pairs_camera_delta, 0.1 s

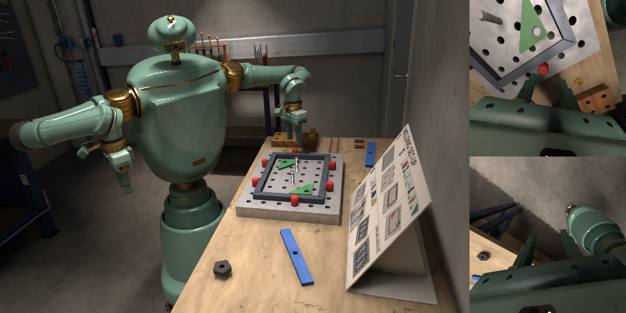R -328 88 1084, 11 90 41, -56 -29 77, 50. L 235 -72 1434, 10 90 42, -48 -32 82, 44. Base. Camera 674, -10 -90 -42

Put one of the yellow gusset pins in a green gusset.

R: position x=+0 y=+0 z=+0 | L: position x=+33 y=-36 z=+49 rotation rx=+0.4 ry=+0.0 rz=+0.0 | base forward=+0 left=+0 turn_left=+0.0
